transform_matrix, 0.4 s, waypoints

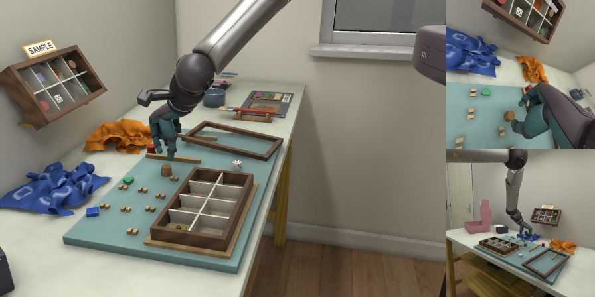R 613 -270 901, 0 0 -100, 51 -86 0, 18, tips 15 24 124, 15 71 126, 7 43 74, -10 40 66, -21 39 59. Base. Camera 603 631 1309, -13 -90 -41, -99 14 -1
matrix: 0.860 0.510 -0.001 0.613 0.510 -0.860 -0.001 -0.270 -0.001 0.000 -1.000 0.901; gripper: 0.018; thumb: 0.015 0.024 0.124; index: 0.015 0.071 0.126; middle: 0.007 0.043 0.074; ring: -0.010 0.040 0.066; little: -0.021 0.039 0.059
base: 0.000 0.000 0.000

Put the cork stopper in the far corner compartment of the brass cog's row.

matrix: 0.837 0.547 0.001 0.612 0.547 -0.837 0.001 -0.272 0.001 0.000 -1.000 0.861; gripper: 0.019; thumb: 0.015 0.023 0.124; ring: -0.010 0.041 0.066; little: -0.021 0.039 0.060
